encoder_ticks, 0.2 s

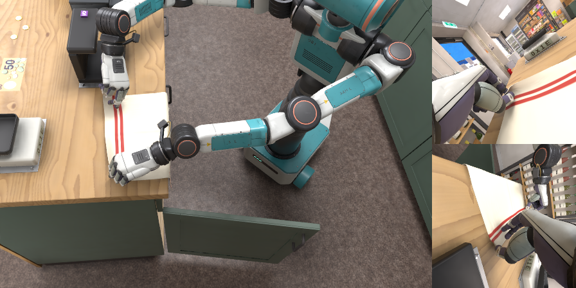R joints 83 63 -57 79 94 -68 -68, 655 -398 884, 39 -25 -89, 35 93 -11, 30, tips 15 30 122, 21 82 124, 5 69 121, -9 29 92, -21 31 87. L joints 91 -13 -74 27 41 -23 32, 826 -191 879, 48 -25 -84, -75 38 -54, 0, tips 28 -45 119, 21 -56 121, 5 -29 74, -8 -26 70, -18 -29 63. Torso joints 241. Camera 1000 207 1769, -43 -25 -87, -64 76 9
2989,2764,1396,2950,3115,1271,1269,30,15,30,122,21,82,124,5,69,121,-9,29,92,-21,31,87,3087,1899,1205,2360,2512,1781,2410,0,28,-45,119,21,-56,121,5,-29,74,-8,-26,70,-18,-29,63,241

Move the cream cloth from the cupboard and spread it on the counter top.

3003,2763,1401,2951,3113,1254,1276,37,15,30,122,21,88,123,5,78,123,-9,29,92,-22,31,87,3086,1900,1205,2364,2509,1780,2413,0,26,-50,117,20,-48,118,5,-29,74,-8,-26,69,-17,-29,65,241
